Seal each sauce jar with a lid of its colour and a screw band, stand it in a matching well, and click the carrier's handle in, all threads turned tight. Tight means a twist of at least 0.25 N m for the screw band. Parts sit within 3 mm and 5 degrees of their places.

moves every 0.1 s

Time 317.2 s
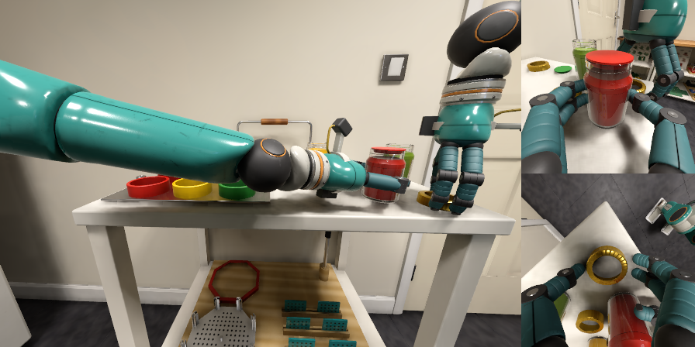C514 R579527319500600500440500420066t500458641i512541643m488541643e629444270 L555520327593516534534500406050t500533644i512465647m488465647e433490284

R500502501t500504494i500495493m500495493
R500504501t500505493
R500506500i500495493m500495493
R500506500t500502496i500496493m500496493
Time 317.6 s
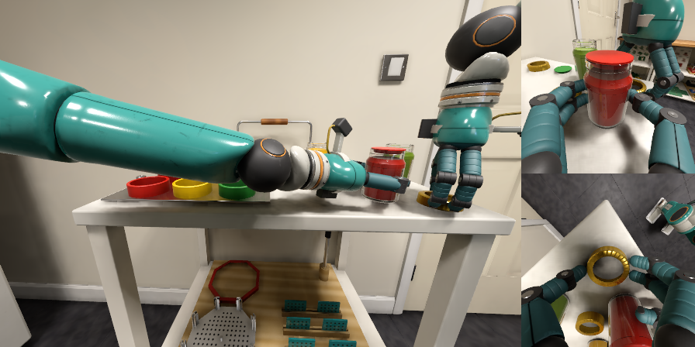C514 R579528319500600500440500420056t500463635i512536636m488536636e629444271 L555520327593516534534500406050t500533644i512465647m488465647e433490284

R500505500t500501498i500495494m500495494
R500503500t500500501i500495496m500498498
Rt500500505i500499501m500499501
Rt500506505i500498502m500497502
